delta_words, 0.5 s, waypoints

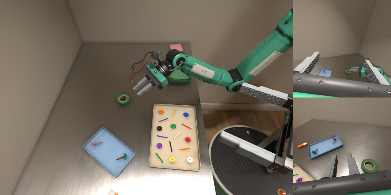R -56 563 464, -78 40 -47, -52 -1 85, 24. L 152 261 163, -83 7 55, 55 0 84, 110. Camera 713, -3 80 60, 100 4 0

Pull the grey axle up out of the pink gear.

R left 55 down 29 near 87 tipaway 3 cw 8 tipright 7 L away 1 tipaway 0
